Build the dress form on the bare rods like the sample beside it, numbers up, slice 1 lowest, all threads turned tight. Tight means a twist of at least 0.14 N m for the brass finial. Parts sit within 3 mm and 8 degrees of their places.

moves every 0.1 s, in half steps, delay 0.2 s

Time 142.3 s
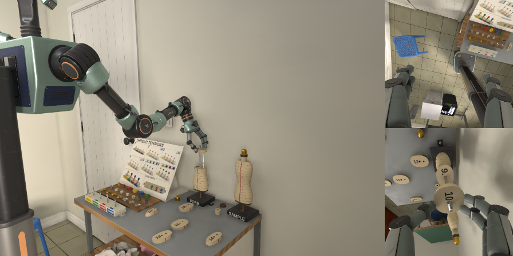C510 R506578561537590479566490574048t500467645i512535647m488529646e441541508 L313512593500600500587500450126t500575645i512426647m488426647e241438562

R498554498
R498564498
R500558498
R500544498
R500528498
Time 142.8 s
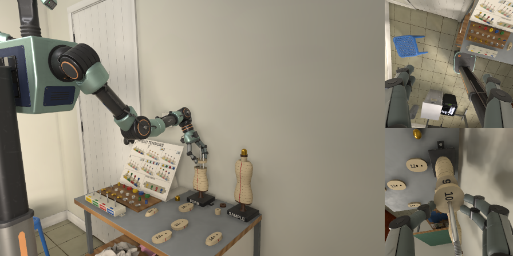C510 R506592561537591479566490574048t500467645i512535647m488529646e439542507 L313512593500600500587500450126t500575645i512426647m488426647e241438562

R499514496t500508499i500490498m500496499
R499506496t500503500i500497500m500499500
Rt500499500i500501500m500501500
Rt500498500i500502500m500502500
R500498498t500497500i500503500m500504500
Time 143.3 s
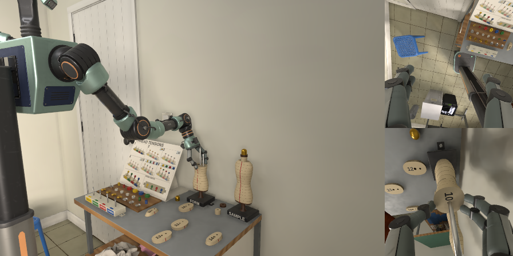C510 R506598561537590480566490574049t500466646i512536647m488529646e439542507 L313512593500600500587500450126t500575645i512426647m488426647e241438562

Rt500496500i500504500m500505500
Rt500496500m500507500
Ri500500499
Ri500499500
hold
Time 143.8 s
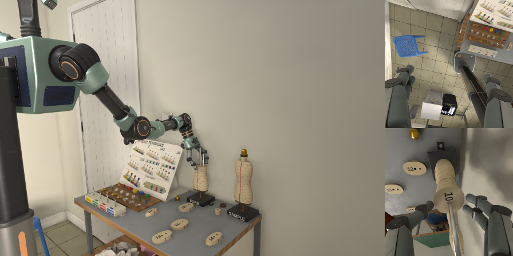C510 R506598561537591480566490574059t500462645i512540647m488535646e439542507 L313512593500600500587500450126t500575645i512426647m488426647e241438562

Ri500499500
Rm500501501
hold
Rt500496500i500504500m500505500
R500490498t500494500i500505500m500505500
R500480498500498500500t500495500
R499460496500484500500
R499440494500470500500
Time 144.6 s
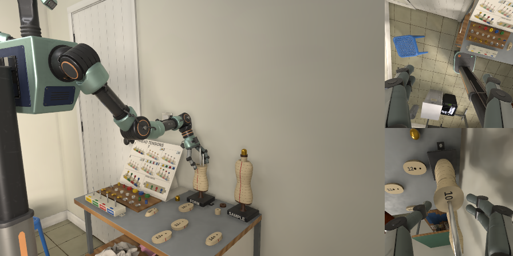C510 R506597561537591480566490574068t500457645i512542646m488542647e439542507 L313512593500600500587500450126t500575645i512426647m488426647e241438562

R501414494500462500500
R501400494500462500500
R501406496500460500500
R499422492500460500500
R484442473500462500500
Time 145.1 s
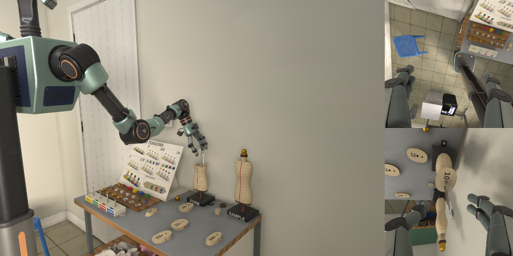C510 R506577561542590491542489590071t500456645i512543646m488543647e440545501 L313512593500600500587500450126t500575645i512426647m488426647e241439562

R468458448498464500500
R457486426498466500500
R457510416500468500500
R463540415500468500500
R471564416498468502500
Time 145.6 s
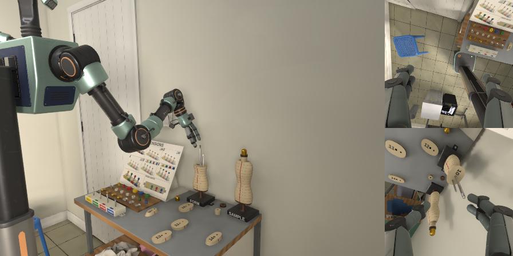C510 R499567550543590505510490599071t500456645i512543646m488543647e442549486 L313512593500600500587500450126t500575645i512426647m488426647e241438562

R477580426498470502500
R480588432500468500500
R481592438500468500500
R481594440500466500500
R481592442500466500500
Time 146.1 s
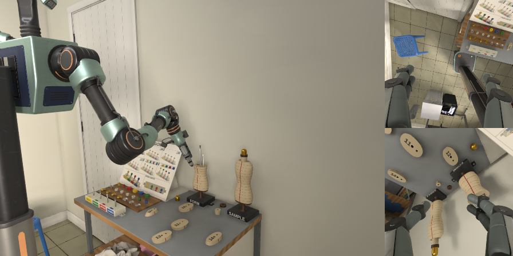C510 R492586531540590517480491598071t500455645i512543646m488543647e443547450 L313512593500600500587500450126t500575645i512426647m488426647e241438562

R481590442500466500500
R479592442500464500500
R479592440500462500500
R478590438502464500500
R478586438502466498500
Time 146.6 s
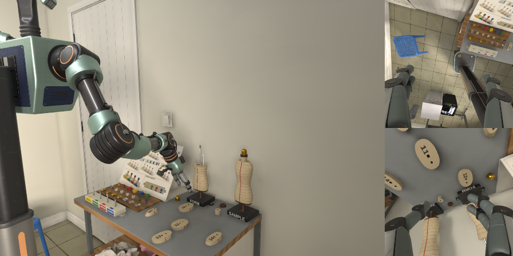C510 R487611516533590528451491587071t500455645i512543646m488543647e440539429 L313512593500600500587500450126t500575645i512426647m488426647e241438562

R480576446500470498500
R483564455500474500500
R490536474500486500500
R495510491
hold
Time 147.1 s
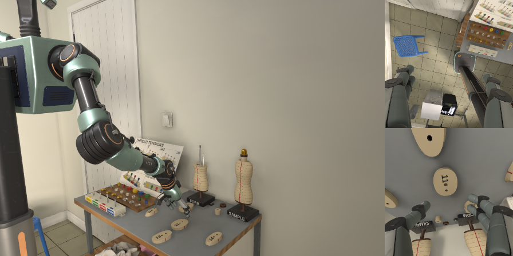C510 R482631503524590536429491570071t500455645i512543646m488543647e434538422 L313512593500600500587500450126t500575645i512426647m488426647e241438562

hold
hold
hold
R500498500
R500498502500498500500
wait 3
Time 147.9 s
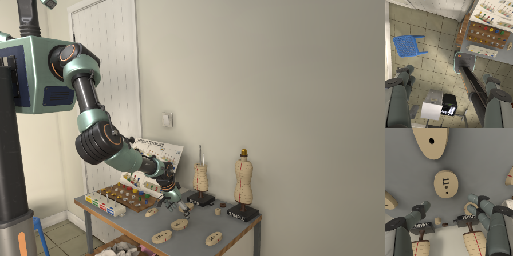C510 R482631503524590536428491569071t500455645i512543646m488543647e434538422 L313512593500600500587500450126t500575645i512426647m488426647e241438562

R498512498
R498528498
R498538498
R498538498
R500536498
R500528498t500504500i500496500m500496500
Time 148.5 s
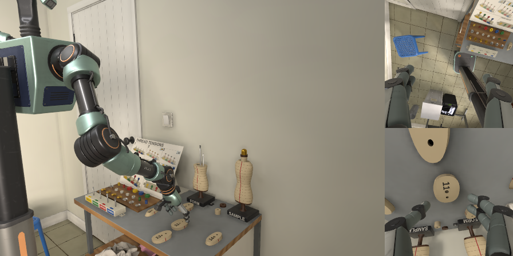C510 R482637503524590536428491569071t500455645i512543646m488543647e431541425 L313512593500600500587500450126t500575645i512426647m488426647e241438562

R500518498t500512500i500488500m500488500
R500510498t500512500i500488500m500488500
Rt500503500i500498500m500498500
Rt500506499i500496499m500497499
R498502498t500510498i500492499m500495499
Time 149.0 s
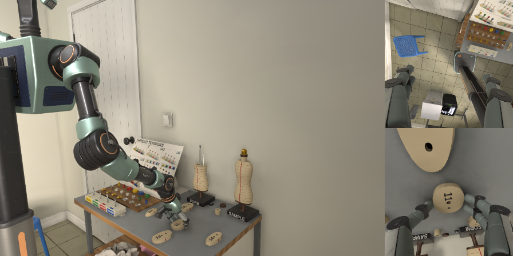C510 R482643503524590536428491569054t500464646i512535647m488534647e429545429 L313512593500600500587500450126t500575645i512426647m488426647e241438562

Rt500511498i500491499m500493499
Rt500511498i500489499m500493499
Rt500511498i500487498m500494499
R498498500
R498484500
R500464502502504500500
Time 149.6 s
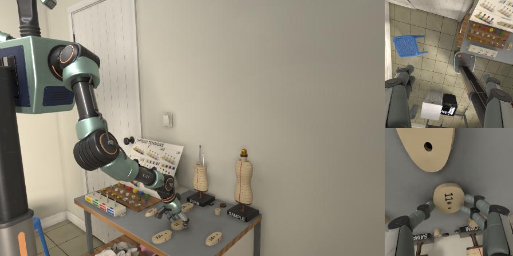C510 R482643503524590536428492569050t500466645i512535646m488529646e429545429 L313512593500600500587500450126t500575645i512426647m488426647e241438562

R506444513502514500500
R510430528500526500500
R514422541500534500500
R515420545500538502500
R517420547500540502500
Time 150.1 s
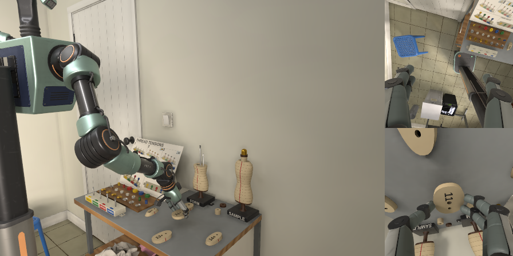C510 R483631507529590533438491578050t500466645i512535646m488529646e431542426 L313511593500600500587500450126t500575645i512426647m488426647e241438562

R517420545500540500500
R515418545500538500500
R513420543500538500500
R515420545500538500500
R515422543500538500500
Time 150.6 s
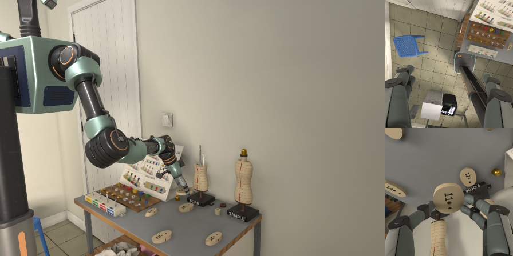C510 R488610519538590521469491595050t500466645i512535646m488529646e435544432 L313512593500600500587500450126t500575645i512426647m488426647e241438562

R515420543500538500500
R513420543500538500500
R514420541500538500500
R516420541500538500500
R517422543500536500500
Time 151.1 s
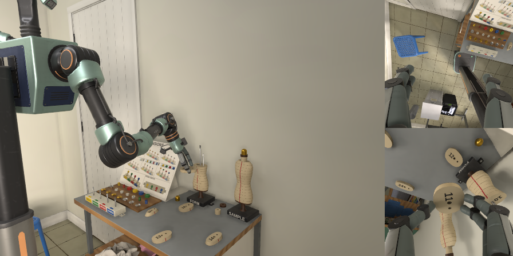C510 R492589530542590507504490599050t500466645i512535646m488529646e437551451 L313512593500600500587500450126t500575645i512426647m488426647e241438562

R521424548500536498500
R527430557500536498500
R534436568503538496500
R538448577503538496500
R538462579500538498500
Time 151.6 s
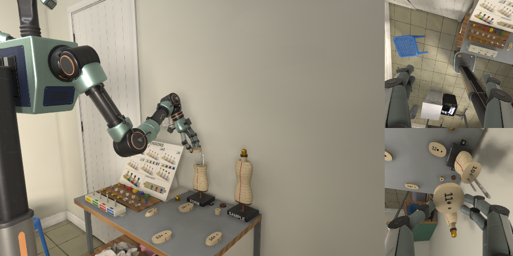C510 R498570544543590493537490592050t500466645i512535646m488529646e440551480 L313512593500600500587500450126t500575645i512426647m488426647e241438562

R527490569500538502500
R516514551499536504500
R508522526500522502500
R503512505
hold
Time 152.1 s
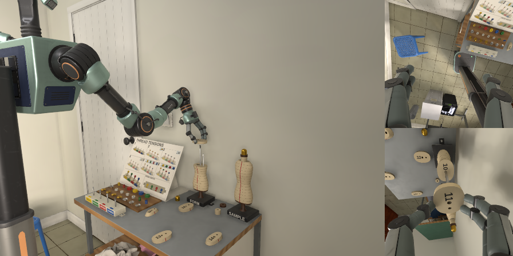C510 R505566561537590478565491575050t500466645i512535646m488529646e442539509 L313512593500600500587500450126t500575645i512426647m488426647e241438562

hold
hold
R500500498500500500500
hold
R500502498
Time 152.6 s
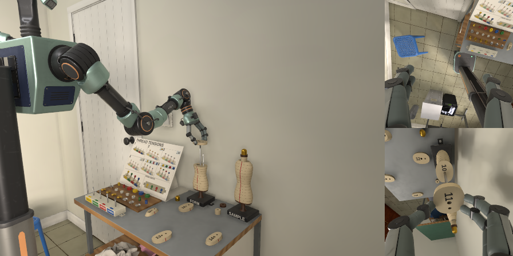C510 R506567561538590479566490575050t500466645i512535646m488529646e442538510 L313511593500600500587500450126t500575645i512426647m488426647e241439562

R501506496500498500500
R499510496
R499510496
R498510498
R500510498
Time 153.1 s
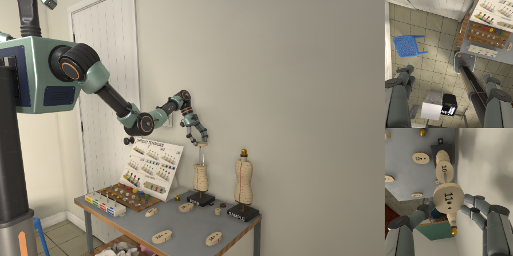C510 R506569561538590478565491575050t500466645i512535646m488529646e442539510 L313512593500600500587500450126t500575645i512426647m488426647e241439562

hold
R501502496
hold
hold
hold
R498498498
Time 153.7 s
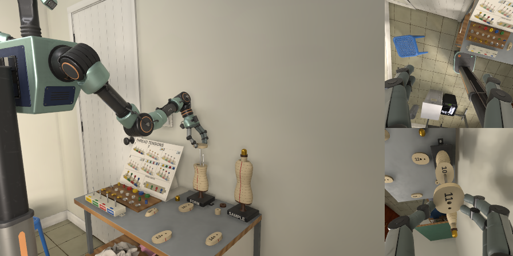C510 R506571561538590478565491575050t500466645i512535646m488529646e442539509 L313512593500600500587500450126t500575645i512426647m488426647e241438562

hold
R499498496
R499498496
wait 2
R498518498
R498536498
R498542498
R501538496
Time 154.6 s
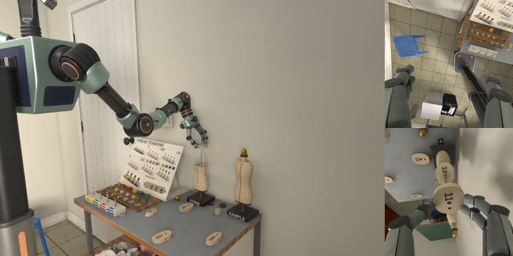C510 R506572561538590478565491575050t500466645i512535646m488529646e441540509 L313512593500600500587500450126t500575645i512426647m488426647e241438562

R501538496
R501536496
R498544498
R498552498
R498548498
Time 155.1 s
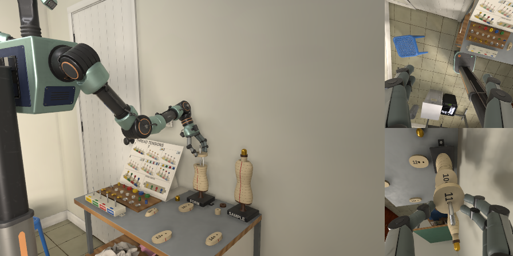C510 R506583561538590478565491575050t500466645i512535646m488530646e440541508 L313512593500600500587500450126t500575645i512426647m488426647e241439562

R500538498
R500522498
R500512498502500500500t500508499i500491499m500495499
R498504498t500503500i500497500m500498500
Rt500499500i500501500m500501500
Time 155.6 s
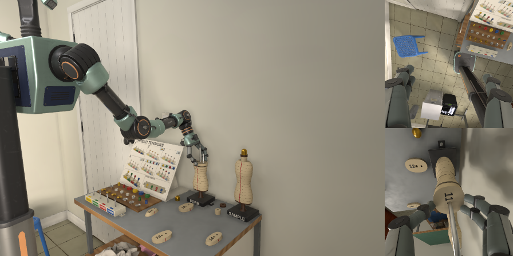C510 R506595561538590478565491575050t500466645i512535646m488529646e439542508 L313512593500600500587500450126t500575645i512426647m488426647e241439562

Rt500498500i500502500m500503500
Rt500497500i500503500m500504500
Rt500496500i500504500m500505500
hold
Ri500500499m500505500
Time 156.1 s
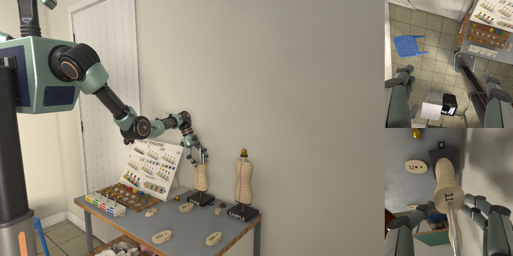C510 R505595561537590479565490575054t500464645i512538647m488532646e439542507 L313512593500600500587500450126t500575645i512426647m488426647e241438562

Ri500499500m500504500
Rt500499500
Rm500502500
hold
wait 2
R501490496t500496500i500504500m500505500
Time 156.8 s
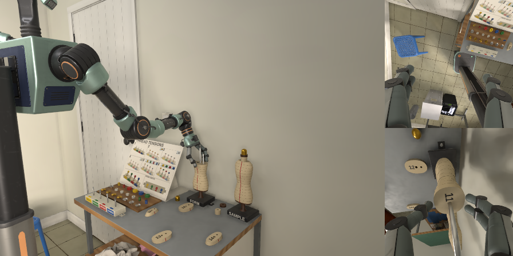C510 R505595561537590479565490575062t500460645i512539647m488538646e439542507 L313512593500600500587500450126t500575645i512426647m488426647e241438562

R501482496500498500500t500495500
R501464496500484500500
R501446496500470500500
R499424494500462500500
R499412496500460500500t500501500i500499500m500499500
R501416496500460500500t500505500i500497500m500496500
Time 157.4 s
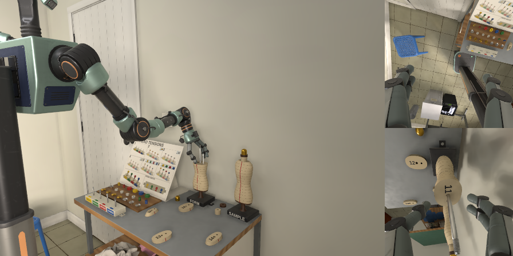C510 R506588561540590483557491582070t500456645i512543647m488543646e439544505 L313512593500600500587500450126t500575645i512426647m488426647e241438562

R499430494500460500500t500501500i500499500m500499500
R484454487500462500500
R469474479500464500500t500499500
R456498471500464498500
R451520464501464496500
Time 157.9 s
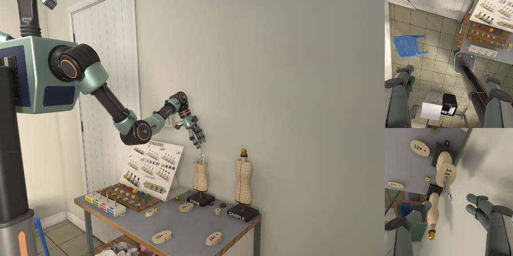C510 R504570560543590498524490597067t500458645i512541647m488541646e441546497 L313512593500600500587500450126t500575645i512426647m488426647e241438562

R454546458501466496500
R463568456501468496500
R470588457501468496500
R476600460501468496500
R481604465503468496500
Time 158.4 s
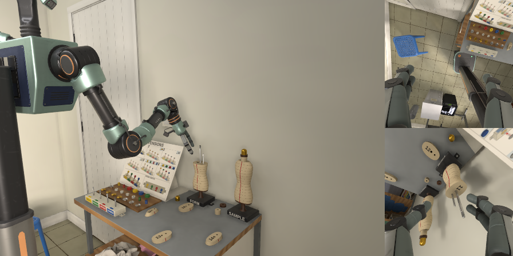C510 R493577552544589513492490599068t500457645i512542647m488542646e434554478 L313512593500600500587500450126t500575645i512426647m488426647e241438562

R489604470503468494500
R490606474503466494500
R491608478503466496500
R495608483503468496500
R496604487503472496500
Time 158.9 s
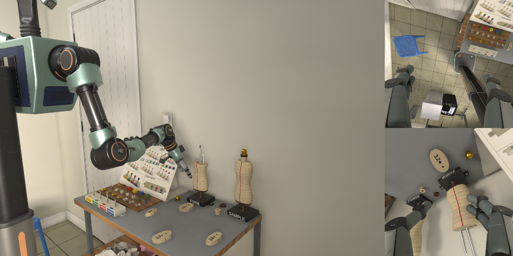C510 R489605544542587527463490592068t500457645i512542647m488542646e427556457 L313512593500600500587500450126t500575645i512426647m488426647e241438562

R495588491503476496500
R495572491502480498500
R497538495
hold
hold
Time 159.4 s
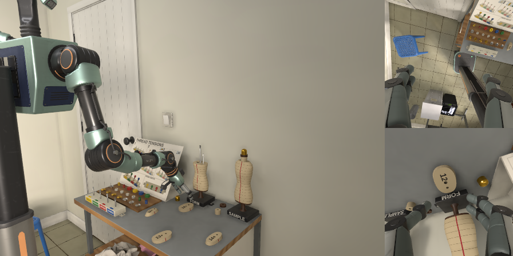C510 R487630541537585538441490580068t500457645i512542647m488542646e424556455 L313512593500600500587500450126t500575645i512426647m488426647e241438562

R500498498
R500500498
R502512498
R502524500500498500500
R500536498
R500538498
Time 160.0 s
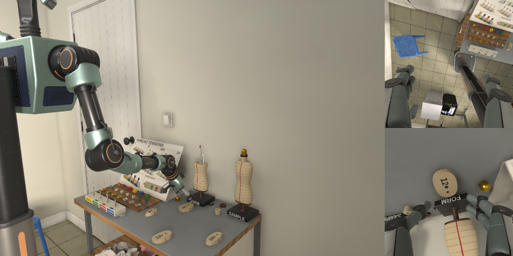C510 R487633541536585539440489580068t500457645i512542647m488542646e424556456 L313512593500600500587500450126t500575645i512426647m488426647e241438562

R500534500
R498526500t500504500i500496500m500496500
R498518498t500512500i500488500m500488500
R500510498t500512500i500488500m500488500
Rt500502500i500498500m500498500
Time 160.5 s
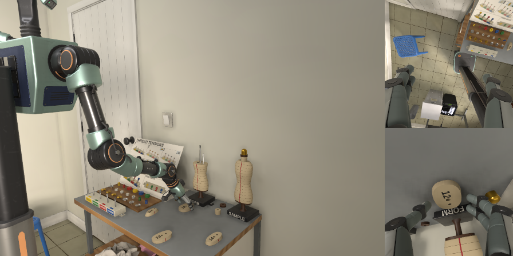C510 R487642541536585539440489579066t500458645i512541647m488541646e424557461 L313512593500600500587500450126t500575645i512426647m488426647e241438562

Rt500506499i500496499m500497499
Rt500510498i500493499m500494499
Rt500511498i500491499m500492499
R498502498502500500500t500511498i500489498m500493499
Ri500488498m500495499
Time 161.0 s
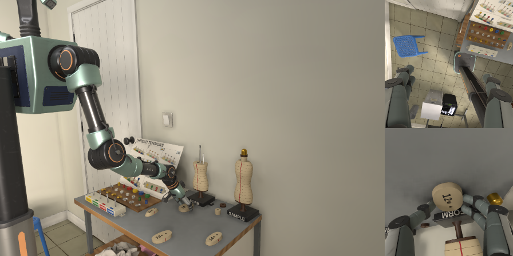C510 R488643541536585539440490579048t500467645i512533646m488530646e424557462 L313512593500600500587500450126t500575645i512426647m488426647e241438562

Rt500510498i500487498
R499498496t500510498m500498500
R499484496
R500464498500502500500
R502446500500512500500
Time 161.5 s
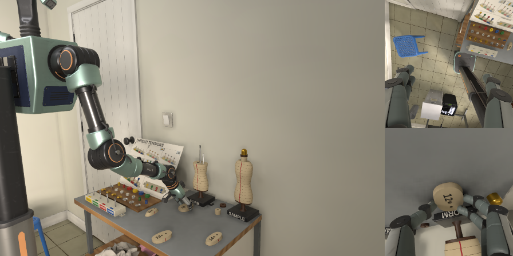C510 R487643541536585539440489579042t500469645i512534647m488523645e424557462 L313512593500600500587500450126t500575645i512426647m488426647e241438562

R502434502500522500500
R502428502500532500500
R503420507500538500500
R503416507500540500500t500508498
R505414507500538500500
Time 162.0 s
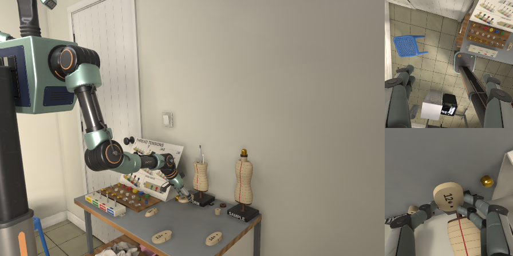C510 R488630541541585534451489587042t500470645i512534647m488522645e423557458 L313511593500600500587500450126t500575645i512426647m488426647e241438562

R505414505500538500500t500508499
R503412505500540500500
R503412505500540500500
R503412505500538500500
R505412505500538500500t500507498i500489498m500501500
